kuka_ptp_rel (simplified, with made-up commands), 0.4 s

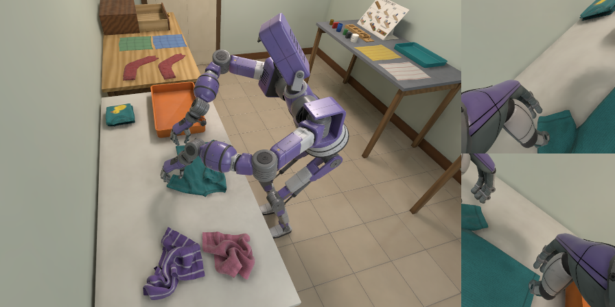R joints -48 146 64 97 56 -56 79, 615 -115 60, 0 0 -100, 100 -1 0, 24, tips 16 30 123, 21 68 125, 4 69 125, -12 70 122. L joints 114 30 -89 74 61 -54 39, 686 104 60, 0 0 -100, -97 23 0, 35, tips 15 -21 125, 21 -72 126, 4 -71 126, -12 -71 122. Torso joints 342. Base. Camera 714 931 1034, -23 -66 -71, -96 28 5

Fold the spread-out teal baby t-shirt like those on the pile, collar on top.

R: PTP_REL {A1 -0.71, A2 0.20, A3 -0.32, A4 -0.82, A5 -0.57, A6 0.77, A7 0.08}
R: GRIP(28.8)
R: SET_thumb({thumb_x -0.9, thumb_y -5.9, thumb_z 2.3})
R: SET_index({index_x 0.0, index_y 2.5, index_z 1.1})
R: SET_middle({middle_x 0.0, middle_y 1.5, middle_z 1.0})
L: PTP_REL {A1 -0.67, A2 -0.70, A3 0.04, A4 -1.60, A5 0.44, A6 1.09, A7 -1.71}
L: GRIP(23.2)
L: SET_thumb({thumb_x 0.0, thumb_y -4.5, thumb_z -1.5})
L: SET_index({index_x 0.0, index_y 3.8, index_z -1.0})
L: SET_middle({middle_x 0.0, middle_y 2.8, middle_z -0.5})
L: SET_ring({ring_x 0.0, ring_y 1.8, ring_z 0.0})
